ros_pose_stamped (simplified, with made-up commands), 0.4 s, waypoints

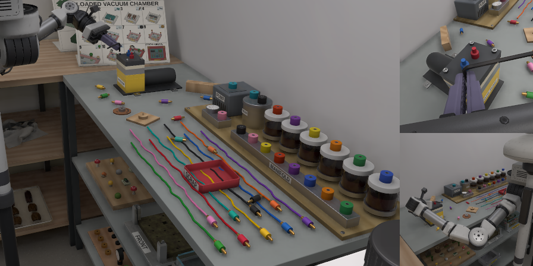R 692 286 157, 50 -72 -48, -82 -57 1, 4. Base. Camera -174 -1436 680, 54 73 -41, 82 -58 5
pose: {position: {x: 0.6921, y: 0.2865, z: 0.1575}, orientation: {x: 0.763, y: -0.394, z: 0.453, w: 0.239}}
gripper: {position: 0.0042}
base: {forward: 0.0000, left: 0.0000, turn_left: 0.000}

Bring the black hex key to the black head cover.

pose: {position: {x: 0.6921, y: 0.2865, z: 0.1475}, orientation: {x: 0.763, y: -0.394, z: 0.453, w: 0.239}}
gripper: {position: 0.0003}
base: {forward: 0.0004, left: -0.0001, turn_left: 0.000}
